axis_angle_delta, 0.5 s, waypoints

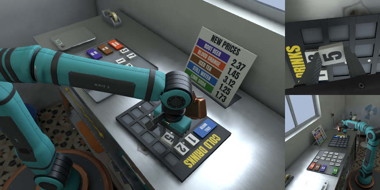R 401 -358 70, 0 1 -100, -16 99 1, 43. Camera 32 -649 730, 46 54 -70, 76 -65 0

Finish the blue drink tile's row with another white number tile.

position: -2.4 -4.4 -1.7; rotation: -0.10 0.02 -1.00 7.5; gripper: 3.3
